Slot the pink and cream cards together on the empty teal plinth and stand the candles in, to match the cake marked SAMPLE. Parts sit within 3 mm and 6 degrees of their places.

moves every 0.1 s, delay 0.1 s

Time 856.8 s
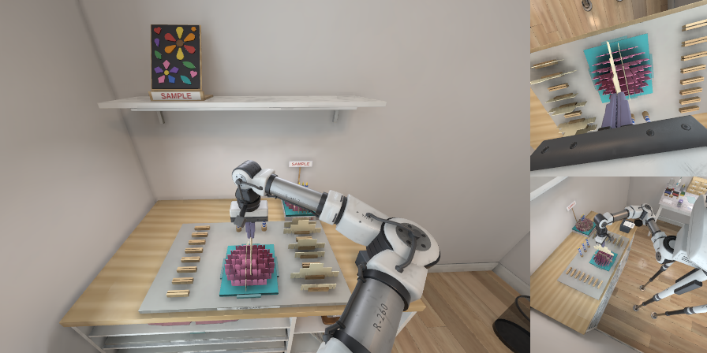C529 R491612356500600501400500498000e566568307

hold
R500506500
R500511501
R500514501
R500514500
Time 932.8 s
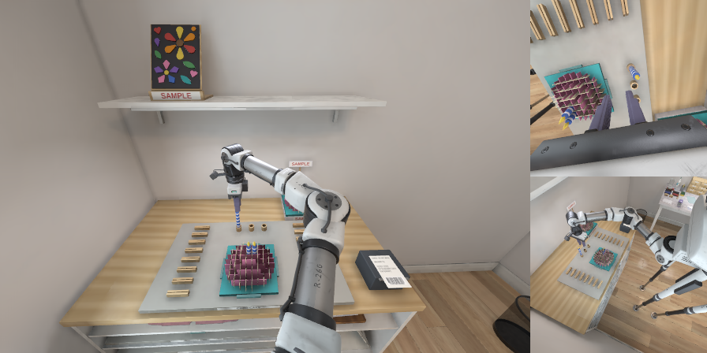C529 R475613395500600500498500600026e536564327

R493515523
R497513512
R499508504
R500503501
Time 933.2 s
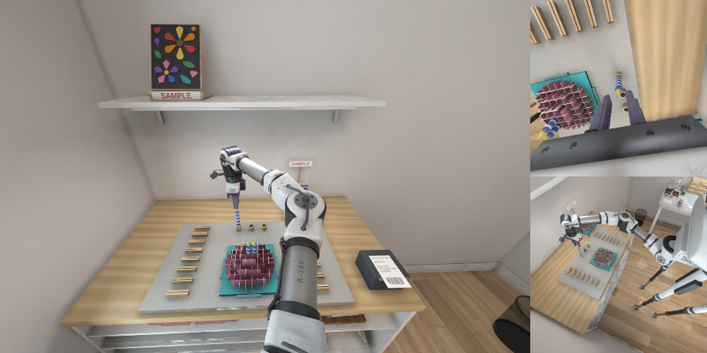C529 R472619404501600500498500600026e525567331

hold
hold
R500506500
R500514500
R500525500
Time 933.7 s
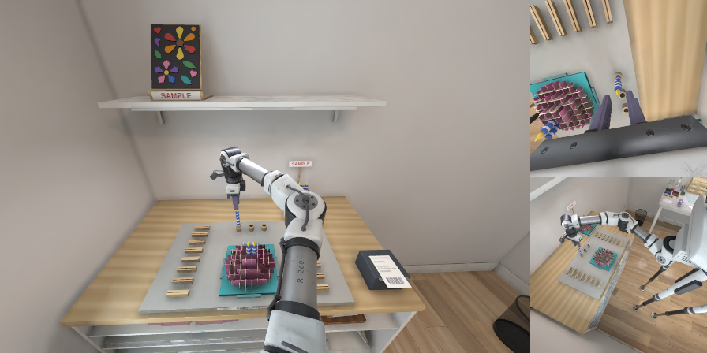C529 R472620404501600501498499600026e526568332

R500531500
R500528500
R500518500
R500509500
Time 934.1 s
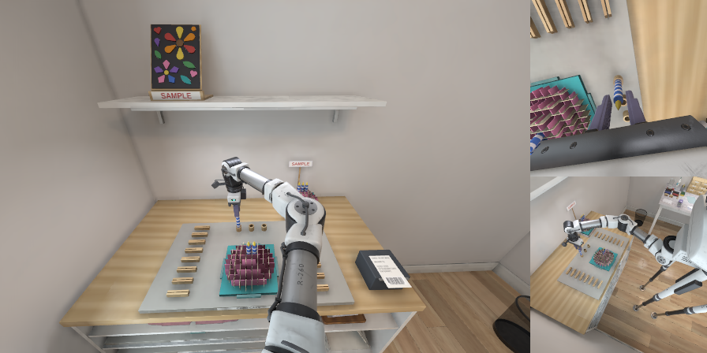C529 R472631404501600500498500600026e526573332

hold
hold
hold
R500499500500500500497
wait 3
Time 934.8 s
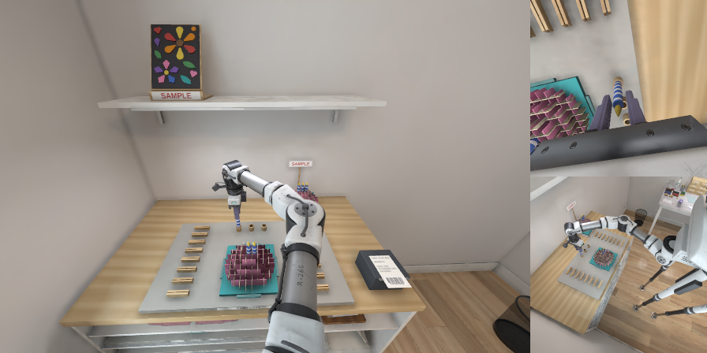C529 R472633404501600501498499600026e527575332

hold
R500500500500500500497
hold
R500500500500500500497
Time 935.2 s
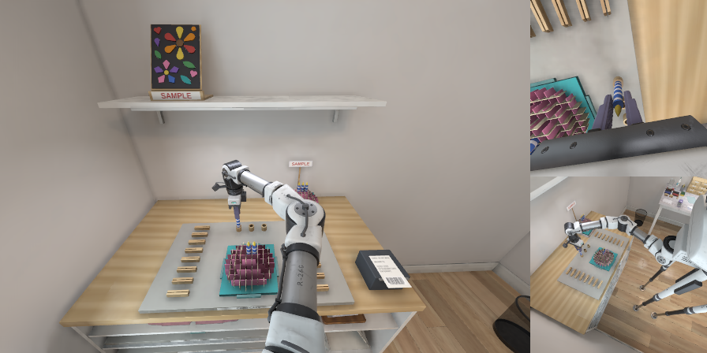C529 R472633404501600501498500600020e527575332

hold
R500500500500500500497
hold
R500500500500500500497
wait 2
R500497500
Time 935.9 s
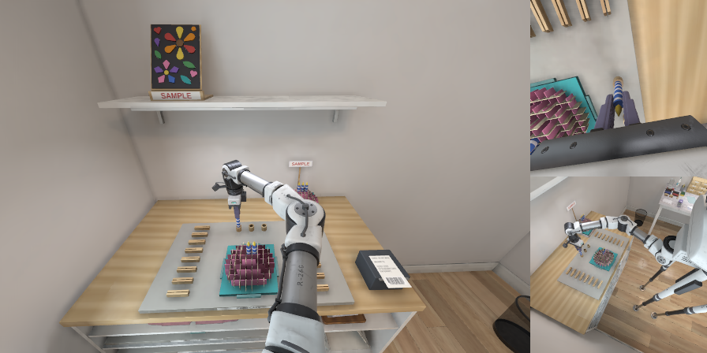C529 R472633404501600501498499600015e527575332

R500491500
R500480499
R500468498
R501458493
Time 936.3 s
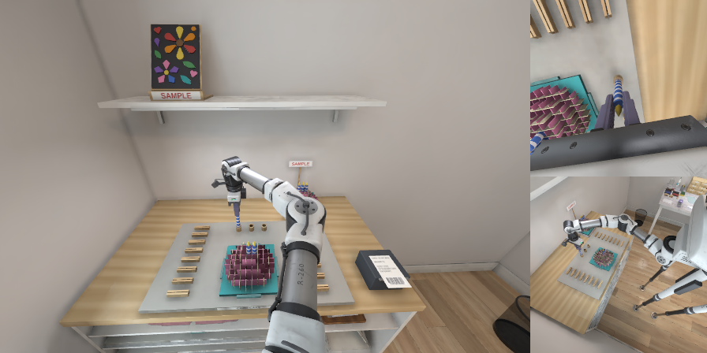C529 R472627404501600501498499600015e527573332

R504453485
R507457473
R510466462e531484485
R512478453
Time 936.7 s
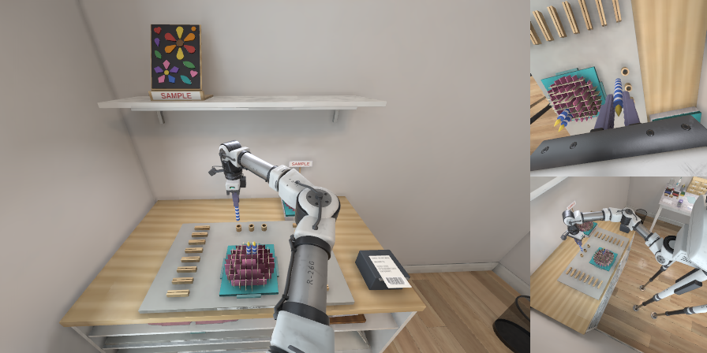C529 R474610396501600501498499600015e531563329

R513489448
R513496445
R513500445
R513503447
